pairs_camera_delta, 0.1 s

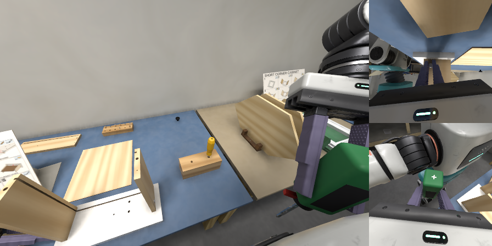R 202 100 176, -27 96 -6, -93 -25 29, 42. L -420 351 396, 85 31 44, -26 -47 84, 12. Base. Camera 565, 0 -77 -64

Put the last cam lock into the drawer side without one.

R: position x=+0 y=-1 z=+0 grip=-10 | L: position x=+0 y=+0 z=+1 rotation rx=+0.0 ry=-0.3 rz=+0.3 grip=+14 | base forward=+0 left=+0 turn_left=+0.0
